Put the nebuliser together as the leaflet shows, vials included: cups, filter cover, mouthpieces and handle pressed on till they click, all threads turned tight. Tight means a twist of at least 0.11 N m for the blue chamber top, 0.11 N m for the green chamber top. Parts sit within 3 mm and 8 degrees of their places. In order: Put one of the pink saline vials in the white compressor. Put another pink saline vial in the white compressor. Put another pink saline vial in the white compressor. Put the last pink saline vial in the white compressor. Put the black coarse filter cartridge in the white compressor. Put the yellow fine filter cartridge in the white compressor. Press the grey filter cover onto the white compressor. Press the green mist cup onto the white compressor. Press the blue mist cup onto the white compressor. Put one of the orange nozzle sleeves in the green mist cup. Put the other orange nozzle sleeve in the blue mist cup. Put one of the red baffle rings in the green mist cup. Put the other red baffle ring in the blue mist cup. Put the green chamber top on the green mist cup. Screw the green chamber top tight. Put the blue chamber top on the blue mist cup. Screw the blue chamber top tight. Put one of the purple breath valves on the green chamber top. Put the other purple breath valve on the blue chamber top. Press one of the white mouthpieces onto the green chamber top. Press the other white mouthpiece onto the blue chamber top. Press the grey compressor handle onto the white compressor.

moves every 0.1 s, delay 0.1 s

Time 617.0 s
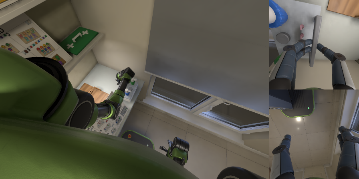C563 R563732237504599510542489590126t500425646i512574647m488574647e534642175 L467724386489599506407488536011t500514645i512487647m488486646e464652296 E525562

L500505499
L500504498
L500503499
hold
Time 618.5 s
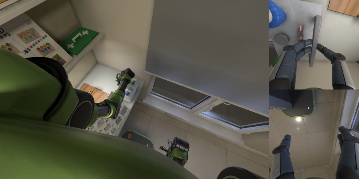C563 R563732237504599510542489590126t500425646i512574647m488574647e534642175 L467726386489599506407488536008t500513644i512488646m488487646e464652296 E525562

L500509499t500475486
L500511499
L499512499
L499513499t500474485i500521490m500521490
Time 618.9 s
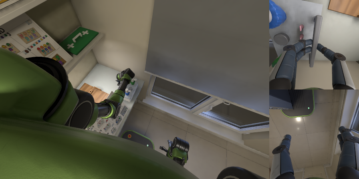C562 R563732238504599510542489590126t500425646i512574647m488574647e534642176 L467726387489599506407488536008t500513644i512489645m488488646e464652298 E525562

hold
hold
L499509499
L499506499
L499503499
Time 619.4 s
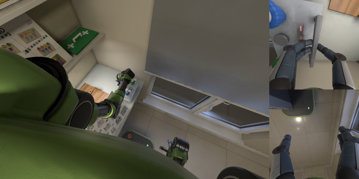C562 R563732238504599510542489590126t500425646i512574647m488574647e534642176 L467727387489599506407488536008t500513643i512489645m488488645e464652298 E525562

L499501499
L499499499
L499498499
L499498499
